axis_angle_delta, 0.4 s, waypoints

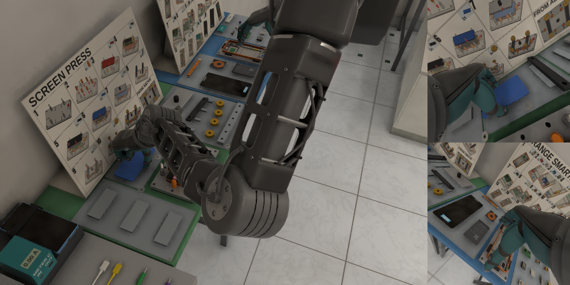R 158 -339 91, 0 0 -100, 100 0 0, 96, tips 15 -12 123, 21 106 124, 4 106 125, -13 107 122. L 413 175 17, 0 0 -100, -98 19 0, 35, tips 15 -12 124, 15 -81 125, 7 -43 67, -10 -40 59. Base. Camera 83 781 801, 13 -67 -73, -98 -21 2

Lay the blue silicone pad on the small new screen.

right position: 0.0 0.0 0.0; thumb: 0.0 0.0 0.0; index: 0.0 0.0 0.0; ring: 0.0 0.0 0.0
left position: -2.8 -0.2 5.6; gripper: 2.1; thumb: 0.1 -0.8 -0.1; index: 0.1 0.8 -0.1; middle: 0.0 -0.1 -0.1; ring: 0.0 -0.1 -0.1
base: 0.0 0.0 0.0
